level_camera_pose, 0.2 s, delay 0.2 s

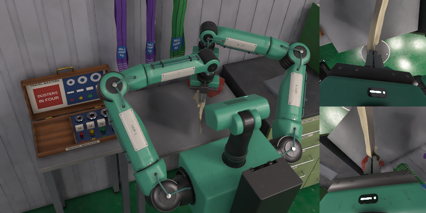R 225 1032 1280, 1 100 3, -99 1 10, 3. L 204 1030 1097, 1 100 8, 99 0 -11, 3. Base. Camera 1282, 2 70 71, 100 -3 0
R556758570501600503401501510003 L551758524501600508599500489003 B500500500

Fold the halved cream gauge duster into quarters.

R556758570501600503401501510005 L551758524501600507599500489005
